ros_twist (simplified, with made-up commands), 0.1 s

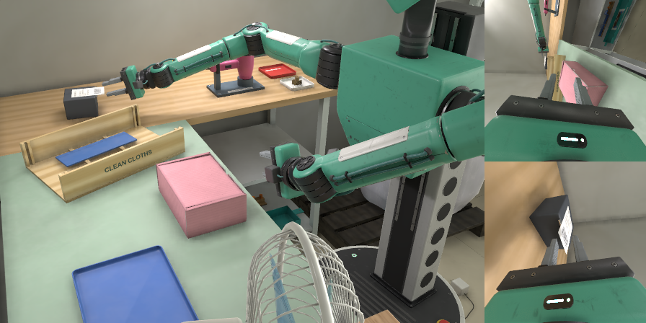R 588 -876 88, 80 -55 -24, 21 -12 97, 30. L 512 2 174, -13 -93 -34, 3 34 -94, 37. Base. Camera 1077 761 733, -47 -72 -50, -84 55 -1

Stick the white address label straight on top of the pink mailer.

right_twist: {linear: {x: 0.038, y: -0.028, z: -0.012}, angular: {x: 0.00, y: 0.00, z: 0.00}}
right_gripper: {position: 0.030}
left_twist: {linear: {x: 0.000, y: 0.000, z: 0.000}, angular: {x: 0.00, y: 0.00, z: 0.00}}
left_gripper: {position: 0.037}
cmd_vel: {linear: {x: 0.000, y: 0.000}, angular: {z: 0.00}}
